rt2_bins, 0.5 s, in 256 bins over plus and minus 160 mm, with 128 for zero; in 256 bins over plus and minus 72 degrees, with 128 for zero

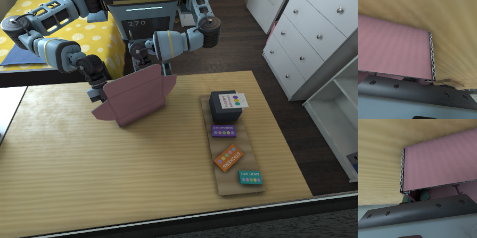R 597 -219 33, 53 15 -84, -33 94 -4, 13. L 519 -8 23, 46 23 -86, -36 93 5, 14. Base. Camera 1057 -25 653, -50 12 -86, 21 98 2

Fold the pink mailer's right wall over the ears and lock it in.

0 128 128 124 128 128 129 237 128 128 128 128 128 128 223 128 128 128
